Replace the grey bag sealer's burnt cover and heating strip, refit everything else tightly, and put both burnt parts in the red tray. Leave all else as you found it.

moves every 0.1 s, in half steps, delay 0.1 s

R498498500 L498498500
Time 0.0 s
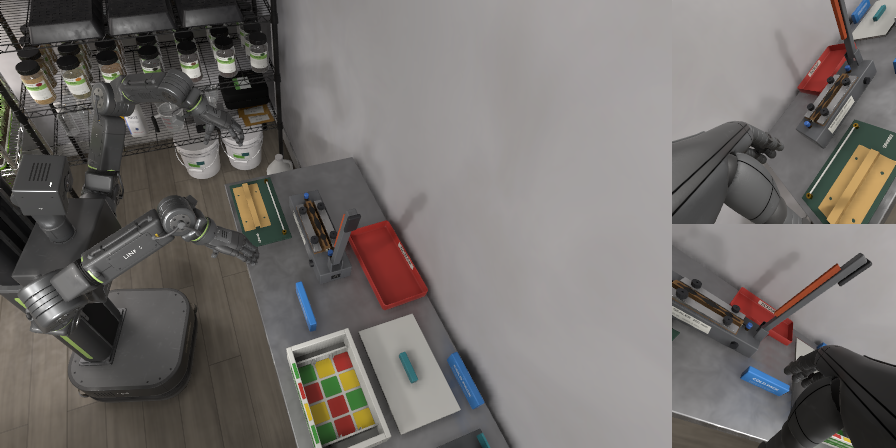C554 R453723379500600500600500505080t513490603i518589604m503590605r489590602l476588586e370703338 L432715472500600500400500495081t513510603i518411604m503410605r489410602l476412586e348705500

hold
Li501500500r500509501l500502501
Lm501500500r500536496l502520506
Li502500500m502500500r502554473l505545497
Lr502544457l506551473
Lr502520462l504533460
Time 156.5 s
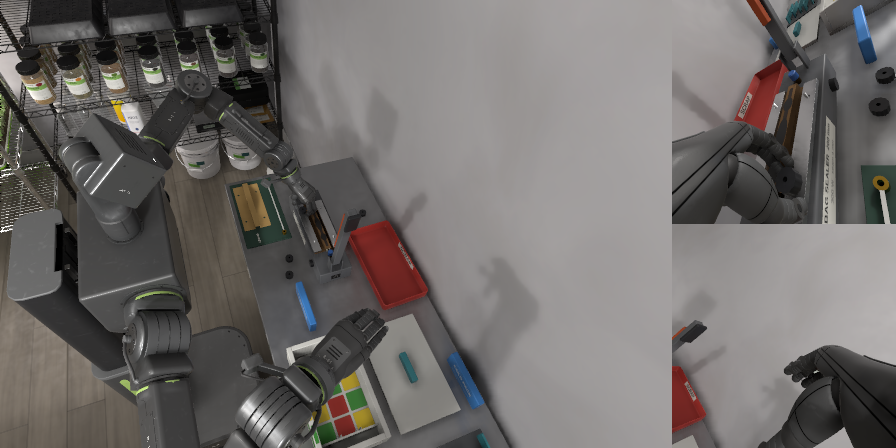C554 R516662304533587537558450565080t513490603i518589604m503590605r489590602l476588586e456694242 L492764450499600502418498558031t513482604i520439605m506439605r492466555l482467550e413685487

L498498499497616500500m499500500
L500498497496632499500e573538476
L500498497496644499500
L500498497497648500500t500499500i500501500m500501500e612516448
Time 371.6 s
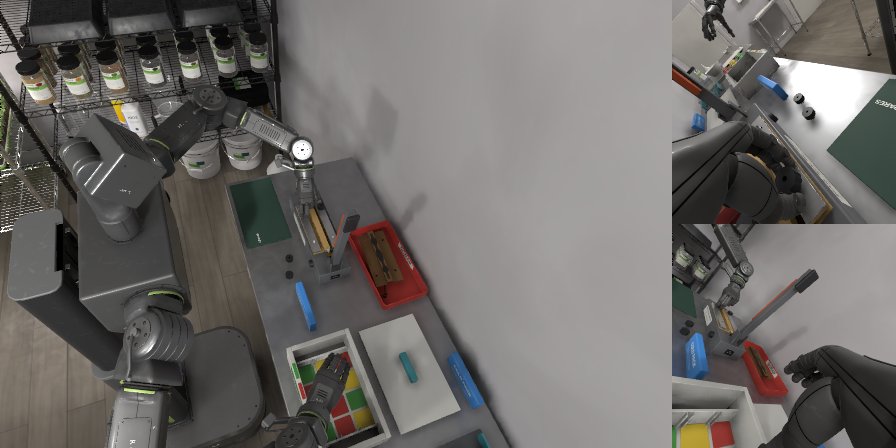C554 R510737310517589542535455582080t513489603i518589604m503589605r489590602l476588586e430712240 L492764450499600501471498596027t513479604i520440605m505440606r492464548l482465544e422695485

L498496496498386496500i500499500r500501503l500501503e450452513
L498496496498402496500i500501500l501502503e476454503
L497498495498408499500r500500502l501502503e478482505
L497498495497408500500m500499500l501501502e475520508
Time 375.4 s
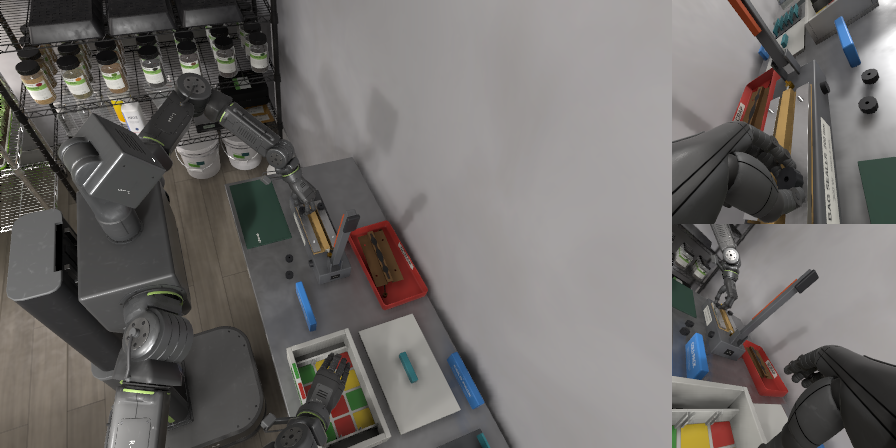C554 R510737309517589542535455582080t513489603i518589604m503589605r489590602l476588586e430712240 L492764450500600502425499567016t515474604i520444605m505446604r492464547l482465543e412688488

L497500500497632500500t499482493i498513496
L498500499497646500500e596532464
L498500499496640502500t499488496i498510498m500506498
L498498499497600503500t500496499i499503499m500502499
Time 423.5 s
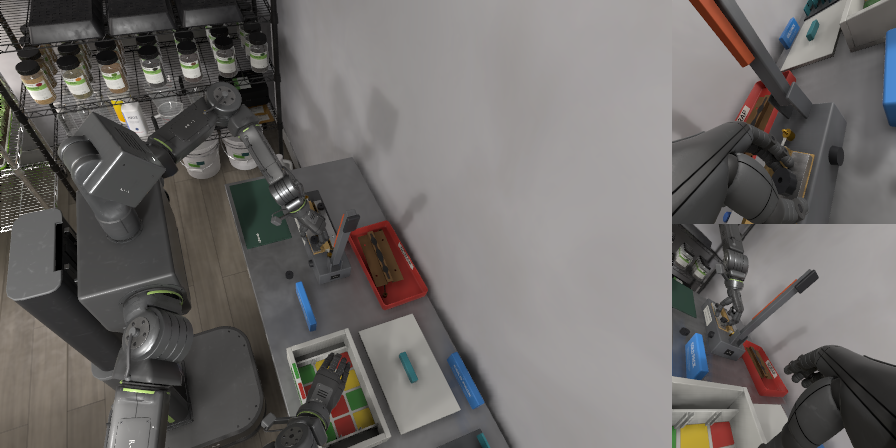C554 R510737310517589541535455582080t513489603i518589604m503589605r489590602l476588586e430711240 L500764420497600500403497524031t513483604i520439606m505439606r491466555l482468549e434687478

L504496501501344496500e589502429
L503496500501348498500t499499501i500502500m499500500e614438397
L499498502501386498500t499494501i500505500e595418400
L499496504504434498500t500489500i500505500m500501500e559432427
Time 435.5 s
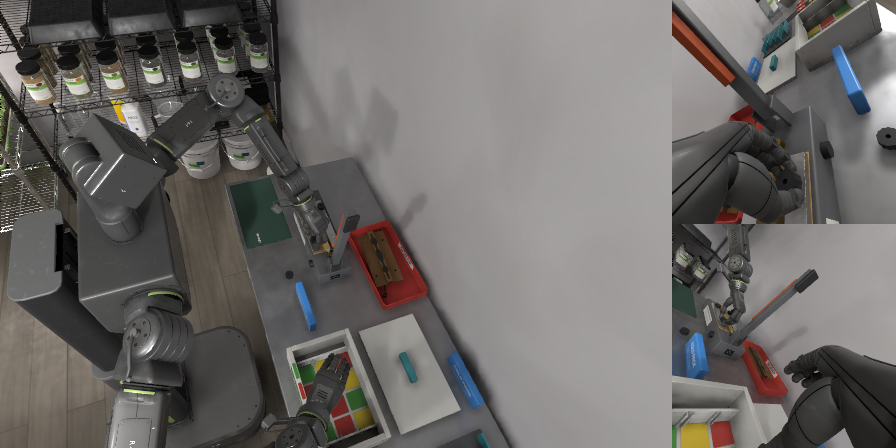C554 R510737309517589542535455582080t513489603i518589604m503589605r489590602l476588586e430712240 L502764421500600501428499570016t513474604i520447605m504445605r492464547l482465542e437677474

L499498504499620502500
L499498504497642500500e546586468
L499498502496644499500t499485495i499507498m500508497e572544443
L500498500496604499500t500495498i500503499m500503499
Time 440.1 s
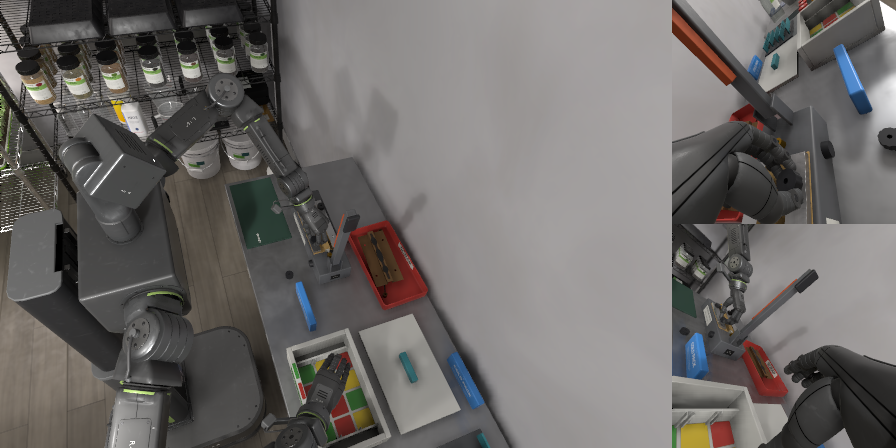C554 R510737309517589542535455582080t513489603i518589604m503589605r489590602l476588586e430712240 L502764421500600501427499569016t513474603i520446604m505445604r491465547l482465542e438676474

L500500503499598502500
L499500504499626502500
L499500502497646503500e563572454
L500498500496636502500t500489497i499506499m500506498e575538440
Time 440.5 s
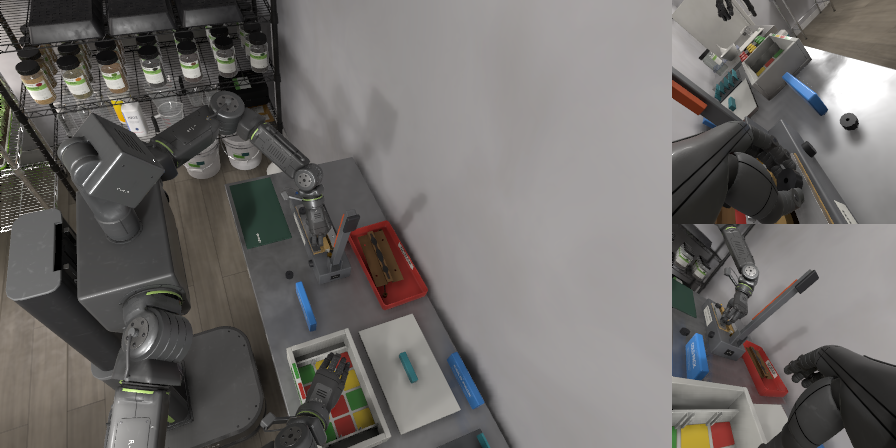C554 R510737309517589541535455582080t513489603i518589604m503589605r489590602l476588586e430712240 L502764421500600502476498597016t514474603i520446605m505445604r491465547l482465542e436694477

L500498500494592500500t500498500i500501500m500501500
L498498499497544500500t500501500i500499500m500499500
Lt499501500i500499500m500498500
L497500500500484500500t499502500i500498500m500498500
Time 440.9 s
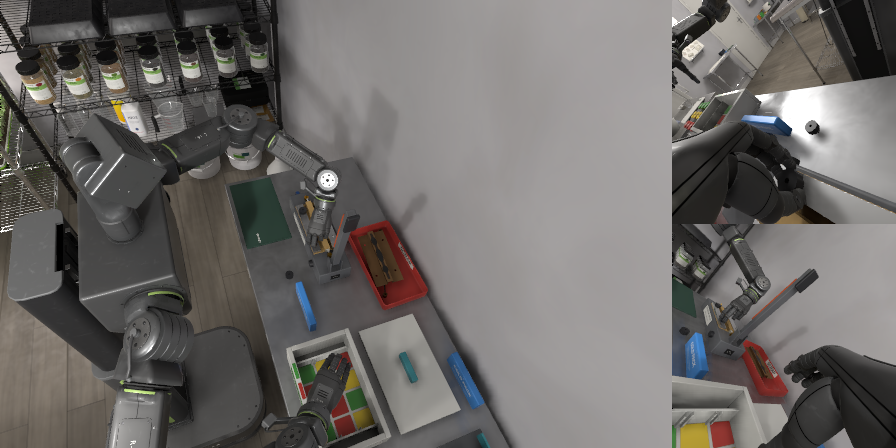C554 R510737309517589542535455582080t513489603i518589604m503589605r489590602l476588586e430712240 L502764421500600500526500597019t515476604i520444605m505444605r491465547l482465542e445698470

L497500500500440500500t499502500i500497500m500497500e467486530
L496500502501396498500t499503500
L496498502501368498500
L494496500498368499500t499503500i500499500m500499500r500501502l500500502e450430534
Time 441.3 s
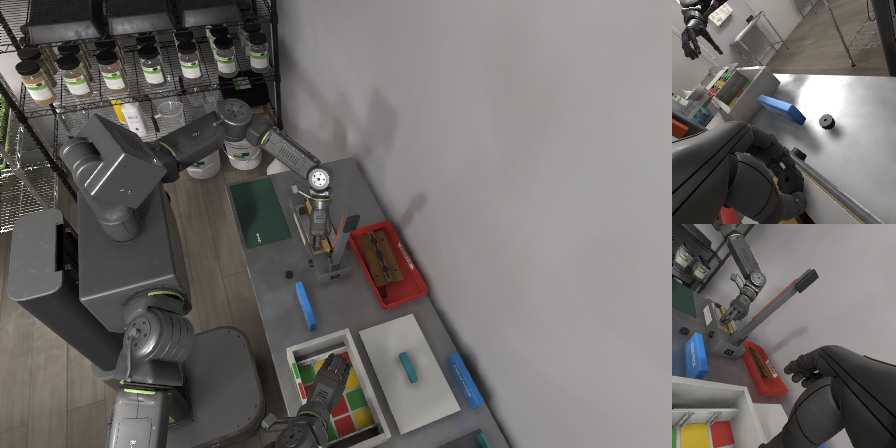C554 R510737309517589542535455582080t513489603i518589604m503589605r489590602l476588586e430712240 L502764421500600502490498599025t514479604i520441605m505441605r491465547l482465542e441697473

L494496498497388497500t499503500i500499500m500499500r500501505l500501503
L497496497497412497500i500498500r500500504l501502505
L497498497497426500500m500499500r500500503l500501503e516418475
L494498495496430502500l501502503e502474494
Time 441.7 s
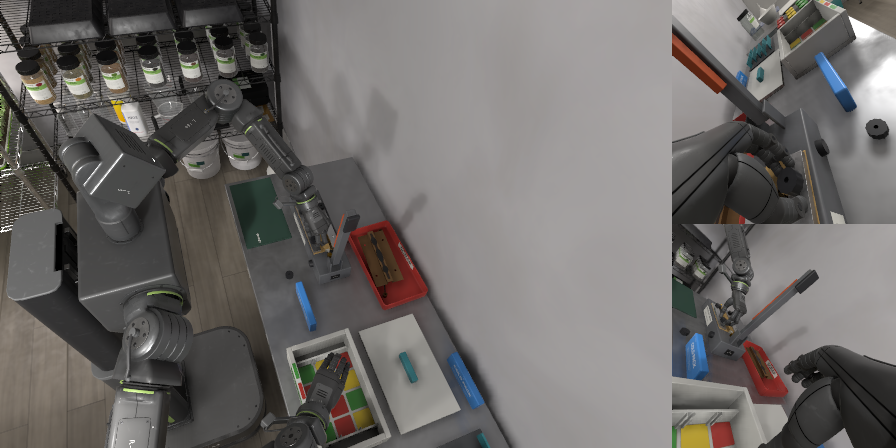C554 R510737309517589541535455582080t513489603i518589604m503589605r489590602l476588586e430712240 L502764421500600502433499574029t514481604i520440605m505440605r491465551l482467546e436684477

L493500496499414502500r500500502l501501502e476554525
L496498499498392499500l501501502
L502496507501368496500r500500502
L505494507502358494500t499501501m501500501e538558480
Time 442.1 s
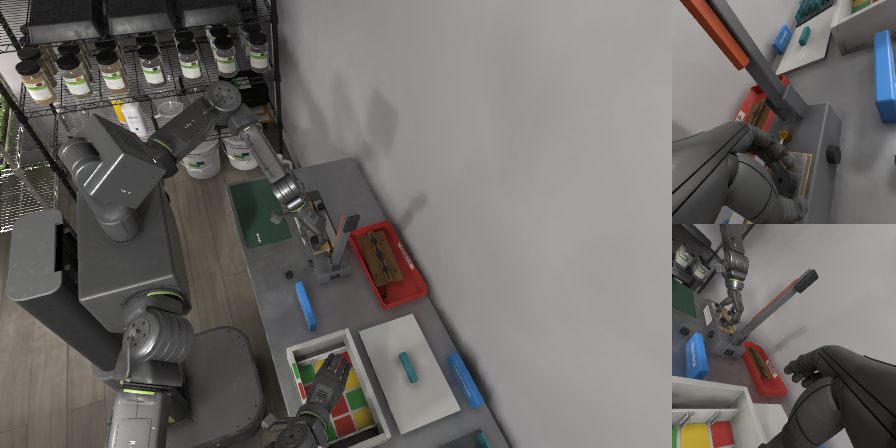C554 R510737309517589542535455582080t513489603i518589604m503589605r489590602l476588586e430712240 L501765420497600500405497532030t513482604i520439605m505439605r491465553l482468549e434686478

L506494502501354496500r500500501l500499501e571524447
L504498498501358496500t499499500i499501500r500501502e598476418
L501498498503392497500t500493500i499506500m500499500r500501501e585452425
L499498502504438498500t500494500i500510501e556454443
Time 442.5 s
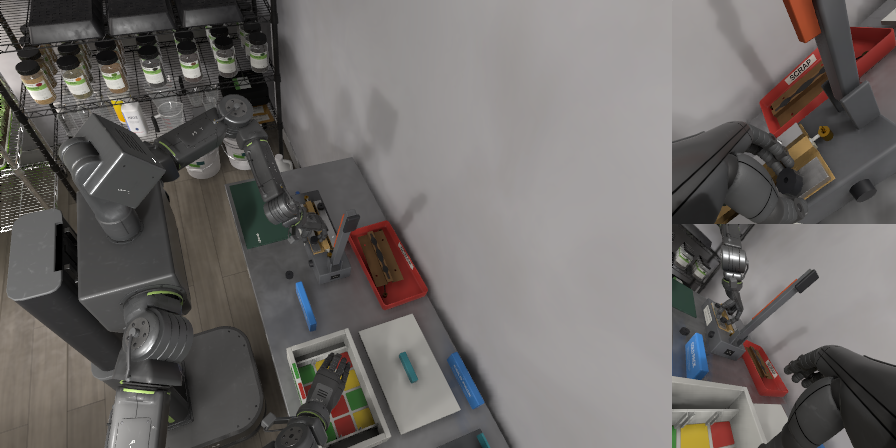C554 R510737309517589541535455582080t513489603i518589604m503589605r489590602l476588586e430712240 L502764420499600499412499452030t512482605i520440605m506439605r491466555l482467550e443692472

Lt500495500i500504501
Lt500496500i500505500
Lt500496500i500501499
Lt500498499i499505499m500502500
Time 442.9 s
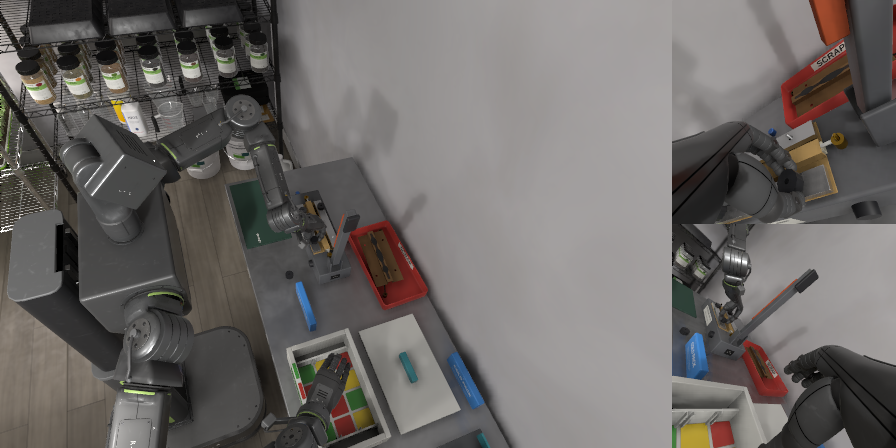C554 R510737309517589541535455582080t513489603i518589604m503589605r489590602l476588586e430712240 L502764420500600500422500437022t513476605i520445606m506439605r491466555l482467550e450687465

Lt501490497i498509498m499506499r500500499l500500499
Lt501482493i498513496m499509497r500500497l500500498
Lt502479492i498514495m499509497l501500498
Lt502479492i498515495m500507497l501500498
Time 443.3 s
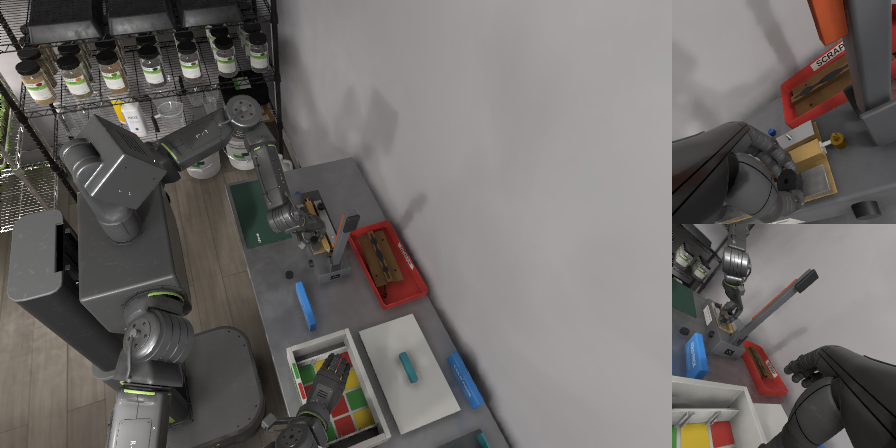C554 R510737309517589542535455582080t513489603i518589604m503589605r489590602l476588586e430712240 L502764420500600500422500437017t513474604i521447606m505444604r491466553l482467549e450686465

Li497515495r500500498l501500498
L497498503498510499500t502474490i496517494m500509497r500500498e497488500
L497498503500550500500t504466483i495522491m500513495r500500498l500500498e475474523
L495498503499596502500t504466482i496522490m500513494r500500498l500500498
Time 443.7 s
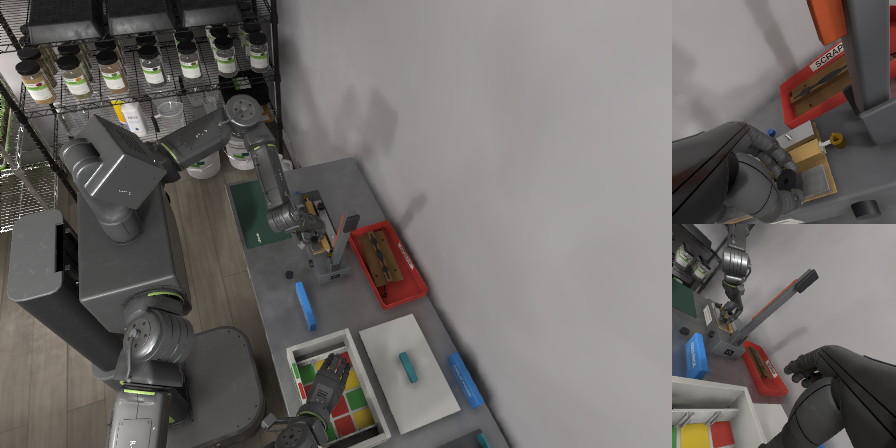C554 R510737309517589542535455582080t513489603i518589604m503589605r489590602l476588586e430712240 L502764420500600500421500439015t513474604i520447606m505445604r492467551l483467546e450686465

L495498503499630502500t504465482i495522491m500513494r500500498
L495500503499640502500t504468484i494518492m499513495r500499498l500499498e423500563
L493500505500638500500t504470486i496519493m499511496e433506551
L492500504498634499500t504474489i496517494m499510497r500499499e462484523
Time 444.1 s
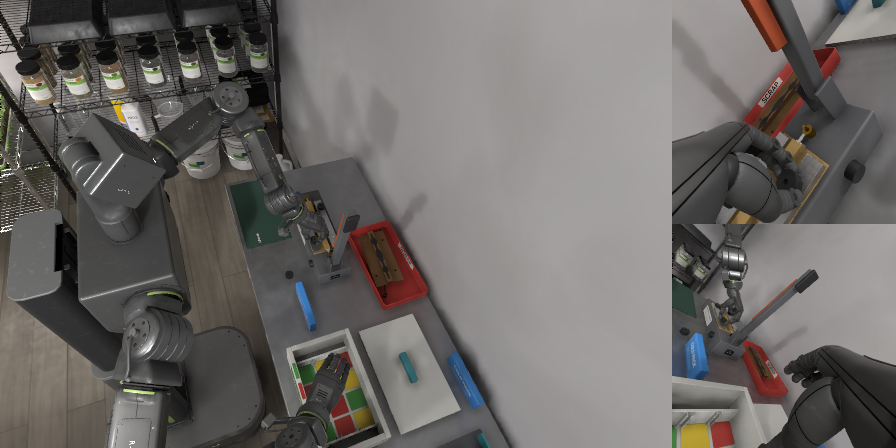C554 R510737309517589542535455582080t513489603i518589604m503589605r489590602l476588586e430712240 L501764420498600501400498505014t512473604i522449606m506444604r492466549l482466544e440682473

L495500503497614497500t504477490i494515494m499510496r500499499l500499499e496454492
L500498506497590497500t505480493m499509497e510464485
L503498505498572496500t506482494i495514495m499510497r500499499
L503498505498564496500m500509497e488572521
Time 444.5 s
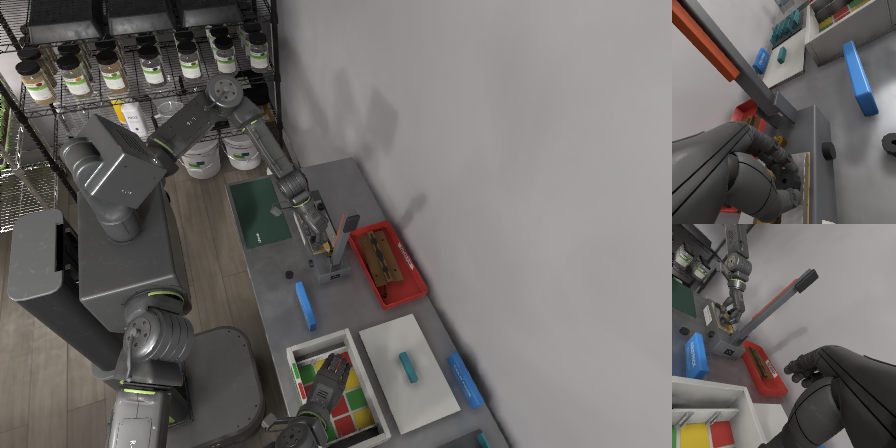C554 R510737309517589542535455582080t513489603i518589604m503589605r489590602l476588586e430712240 L501764421498600501423498563015t512473604i521448606m505444604r492465548l482465543e437678475

L502500504498574499500m500507498r500499499e485604524
L502500507499598502500t502480492m500505498
L502500504497606500500t500480492i498516494
L500498503496580499500
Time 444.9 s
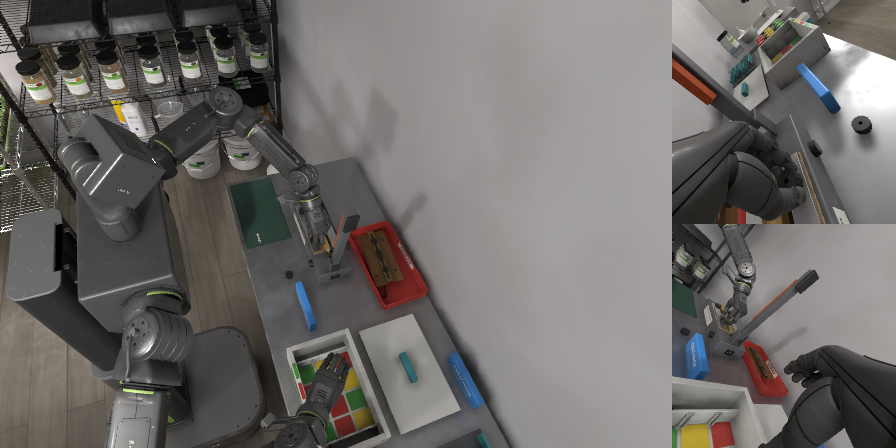C554 R510737309517589541535455582080t513489603i518589604m503589605r489590602l476588586e430712240 L502764421499600502459498591015t516473604i520446607m504445604r492464547l482465543e435691478

Lt499478491i497519493m501507497
Lt499475489m500508497
Lt500474489i496519492
hold
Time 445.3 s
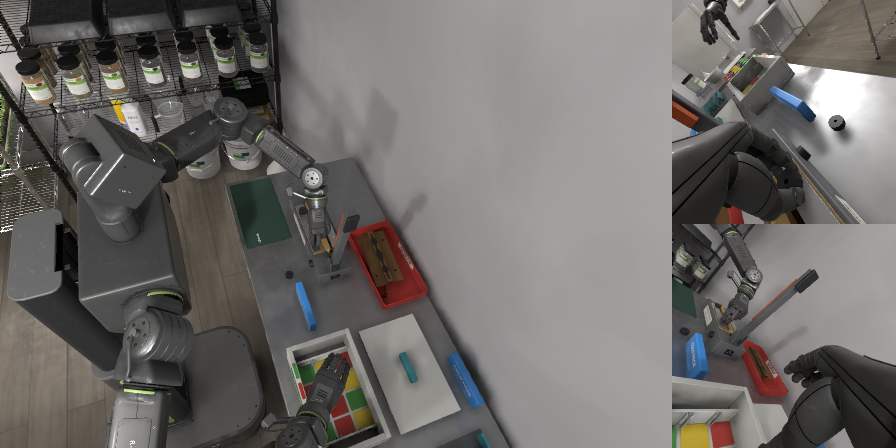C554 R510737309517589542535455582080t513489603i518589604m503589605r489590602l476588586e430712240 L502764421499600500484500599015t515474604i520447606m505445604r492464547l482465543e438698476

Lt500475490
L502498501501506498500
L503498503501530498500
L503500503501558498500
L504500501500580500500t500476490i499519493m501508497e554516454
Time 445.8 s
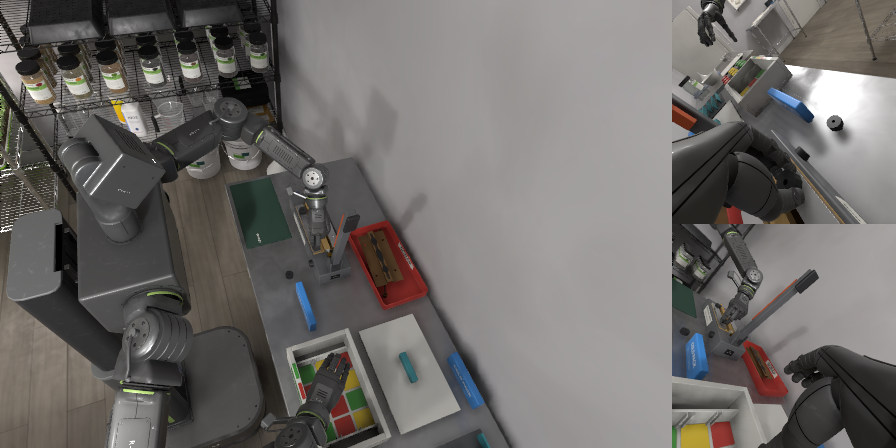C554 R510737309517589542535455582080t513489603i518589604m503589605r489590602l476588586e430712240 L501764421500600500489500599015t514474604i519447606m504445604r492464547l482465543e439698476

L503500500498586499500t499482493i499515495m501506498
L501498498498564499500t500494499i499505499m500502500
Lt500501500i497499500m499500500
L498498499500510500500t500501500i498498500m499499500
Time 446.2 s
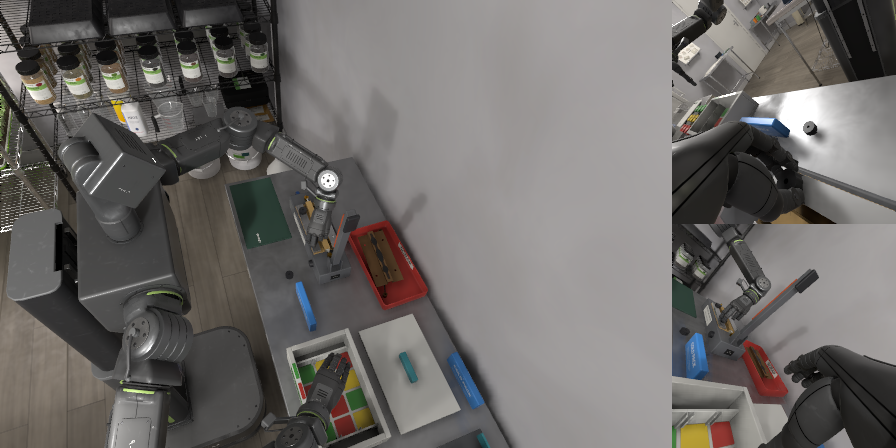C554 R510737310517589541535455582080t513489603i518589604m503589605r489590602l476588586e430712240 L502764421500600500532500595016t514474605i521447606m505445604r492464547l482465543e446701469

Lt500501500i499498500m500498500
Lt499501500i499498500m500497500
L499500502t499506499i499493499m500494500r500501501l500500501
Lt498507499i500493499m500494500r500502503l501502502
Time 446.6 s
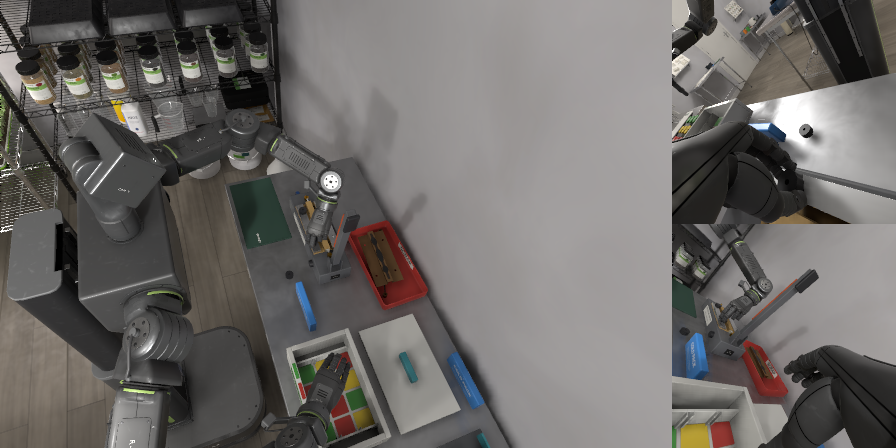C554 R510737309517589541535455582080t513489603i518589604m503589605r489590602l476588586e430712240 L502764421500600500536500593021t515477605i519444607m504442605r492464547l482465543e447701468

Li501496499m501497500r500501505l500502504
Lt499502500r500501504l500501503
Lm501502501l500500502
Lr500500502l500500503
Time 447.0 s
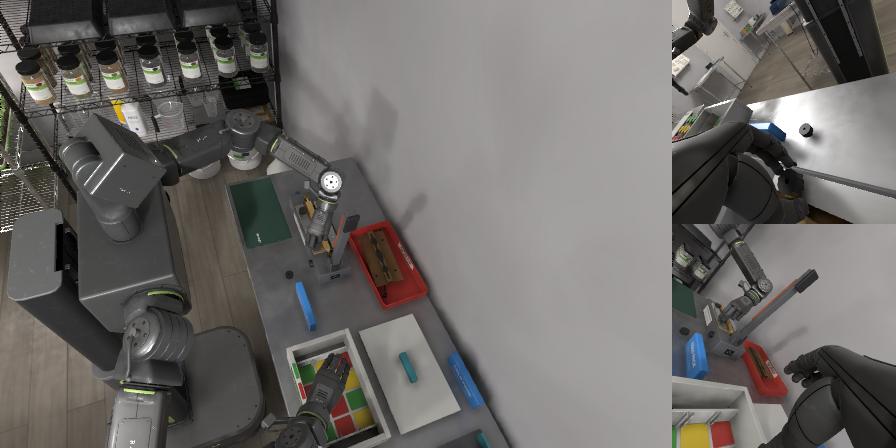C554 R510737309517589542535455582080t513489603i518589604m503589605r489590602l476588586e430712240 L502764421500600500536500593033t513483604i519438605m505438605r492466551l482467546e447701468

Lr500500502l500500502
L496490499500496500500
L494460498500482500500r500500502l501500501
L486442488500460500500e467462533
L466458466501424498500e443456552
